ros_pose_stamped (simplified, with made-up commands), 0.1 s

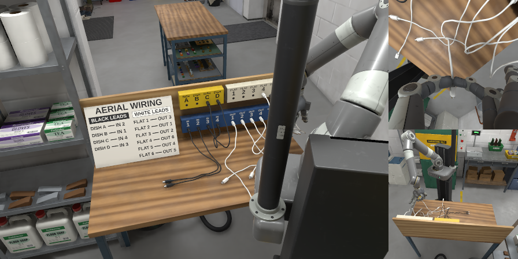R 489 52 189, -4 0 -100, 90 -44 -4, 0, tips 0 -14 158, 30 116 164, 0 9 160, -30 114 166. Base. Camera -557 218 944, 78 18 -59, 20 -98 -4
pose: {position: {x: 0.4893, y: 0.0516, z: 0.1890}, orientation: {x: -0.849, y: -0.528, z: 0.019, w: 0.012}}
gripper: {position: 0.0000}
thumb: {thumb_x: 0.0000, thumb_y: -0.0136, thumb_z: 0.1584}
index: {index_x: 0.0303, index_y: 0.1159, index_z: 0.1639}
middle: {middle_x: 0.0000, middle_y: 0.0092, middle_z: 0.1602}
ring: {ring_x: -0.0303, ring_y: 0.1139, ring_z: 0.1660}
base: {forward: 0.0000, left: 0.0000, turn_left: 0.000}

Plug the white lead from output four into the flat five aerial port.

pose: {position: {x: 0.4958, y: 0.0457, z: 0.2128}, orientation: {x: -0.760, y: -0.649, z: 0.034, w: 0.017}}
thumb: {thumb_x: 0.0000, thumb_y: -0.0099, thumb_z: 0.1567}
middle: {middle_x: 0.0000, middle_y: 0.0037, middle_z: 0.1574}
ring: {ring_x: -0.0303, ring_y: 0.1192, ring_z: 0.1609}
